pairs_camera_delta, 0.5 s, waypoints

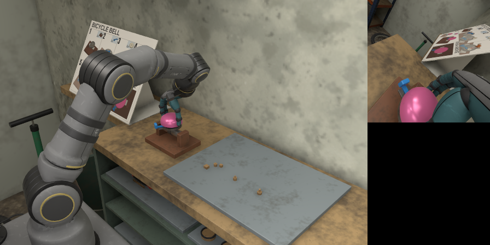R -38 -13 1167, 3 88 48, -59 -37 72, 59, tips 12 2 104, 18 74 105, 4 74 105. Base. Camera 634, -3 -88 -48

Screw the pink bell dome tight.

position x=+0 y=+1 z=-2 rotation rx=+1.5 ry=+53.2 rz=+28.9 grip=-15 thumb thumb_x=+4 thumb_y=+20 thumb_z=+0 index index_x=-1 index_y=-13 index_z=+0 middle middle_x=+0 middle_y=-8 middle_z=-1 | base forward=+0 left=+1 turn_left=+0.0
